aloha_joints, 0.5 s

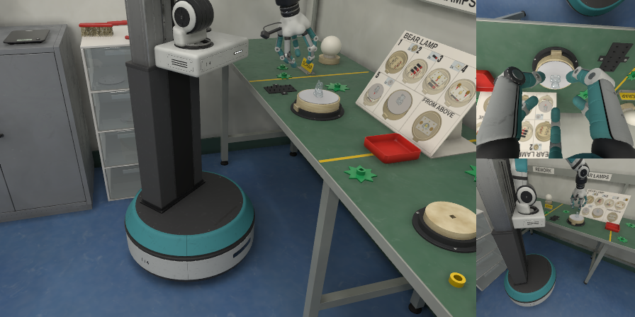R joints -1 -5 133 21 44 -102, 457 71 999, 18 25 -95, -1 97 25, 65, tips 0 -41 147, 39 -12 147, 24 33 147, -24 32 147, -39 -13 147. Torso joints 631. Base. Camera 1034 -1137 1387, -48 71 -51, 82 57 2
[-0.022, -0.094, 2.315, 0.363, 0.760, -1.780, 0.41, 0.000, -0.041, 0.147, 0.039, -0.012, 0.147, 0.024, 0.033, 0.147, -0.024, 0.032, 0.147, -0.039, -0.013, 0.147, 0.631, 0.000, 0.000, 0.000]

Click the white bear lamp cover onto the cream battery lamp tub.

done
